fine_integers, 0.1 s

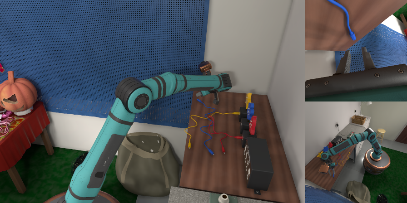R 839 462 60, -22 69 -69, -95 -30 0, 29. Base. Camera 287 -709 873, 18 81 -56, 97 -23 -3
83931,46187,6043,-20414,14944,8682,2874,0,0,0

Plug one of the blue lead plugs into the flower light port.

83943,46212,5587,-20461,14894,8651,2874,-8,3,0
